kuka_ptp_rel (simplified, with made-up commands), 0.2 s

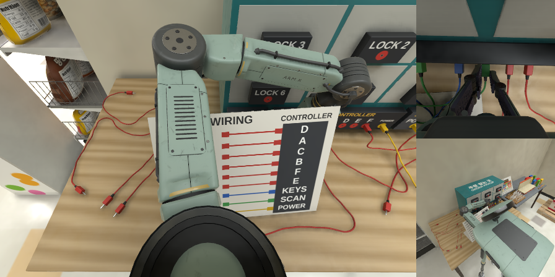R joints -15 106 94 111 -90 -82 -97, 637 -301 67, 24 1 -97, 2 -100 -1, 16. Torso joints 600. Base. Head 0 53. Camera 229 0 561, 60 0 -80, 0 -100 0

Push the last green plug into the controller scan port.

PTP_REL {A1 0.09, A2 0.01, A3 0.47, A4 0.14, A5 1.26, A6 0.26, A7 -0.28}
GRIP(0.0)
